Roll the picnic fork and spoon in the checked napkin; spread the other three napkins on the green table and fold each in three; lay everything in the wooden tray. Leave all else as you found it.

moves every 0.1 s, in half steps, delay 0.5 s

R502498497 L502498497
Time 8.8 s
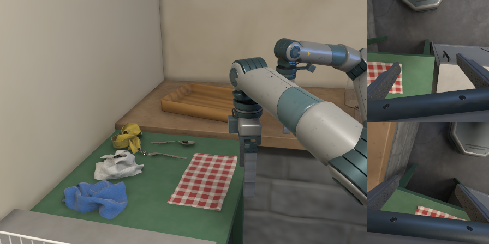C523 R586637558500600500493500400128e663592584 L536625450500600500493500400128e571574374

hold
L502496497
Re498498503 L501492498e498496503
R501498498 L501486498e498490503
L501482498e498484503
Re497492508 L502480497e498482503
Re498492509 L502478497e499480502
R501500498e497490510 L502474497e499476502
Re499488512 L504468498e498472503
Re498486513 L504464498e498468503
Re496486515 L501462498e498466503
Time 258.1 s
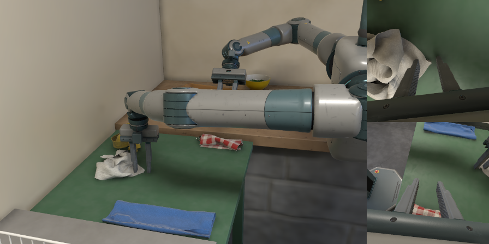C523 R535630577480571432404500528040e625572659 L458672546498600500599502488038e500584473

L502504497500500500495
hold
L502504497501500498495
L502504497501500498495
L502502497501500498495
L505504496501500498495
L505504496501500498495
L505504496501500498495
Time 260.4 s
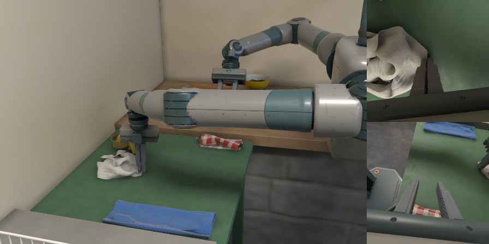C523 R535630577480571432404500528040e625572659 L458672546498600500599502488002e500584473

hold
hold
hold
L504506498
hold
L504504498
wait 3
L502486497
R502496497497500500500 L500466497
L498448499
R502496497494500501500 L500438497501500498500
R502496497496500502500 L500438497500500497500
R501498498496500502500 L498438496
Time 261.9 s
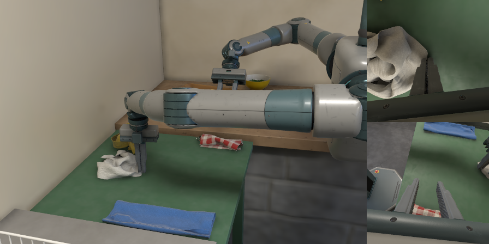C523 R535630577480571432404500528040e625572659 L458672546498600500599502488003e500584473

R500496497496500502500 L500436497
R501496496496500502500 L501430496
R500494493493500502500 L504418491501500498500
R502492491490500503500 L507408488
R500492490488500503500 L510396483
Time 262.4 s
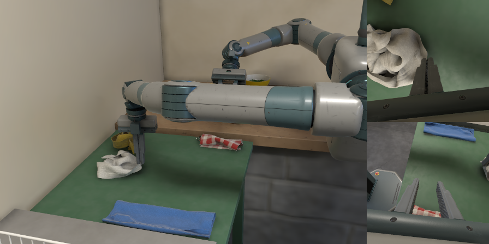C523 R535630577479569430404500528040e626572659 L458662546499600500599501488003e499579472

R500490490486500505500 L512390481
R500490490486500505500 L513386480
R501490488486500505500 L512386481
R501490488486500505500 L513386480
R500490487486500505500 L513386480
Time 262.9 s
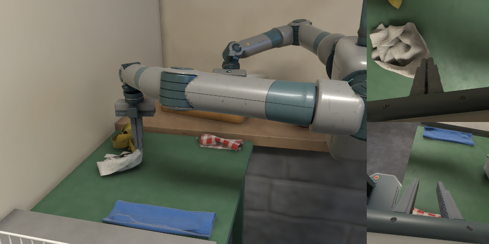C523 R535629576478564426404500528040e627574659 L458644545500600501599500488003e498567469

R500490487486500505500 L517386478
R500490487486500505500 L518390476
R500492487485500504500 L524394471
R499490484485500504500 L533398467503500500500
R499490482486500505500 L539400462e513442457
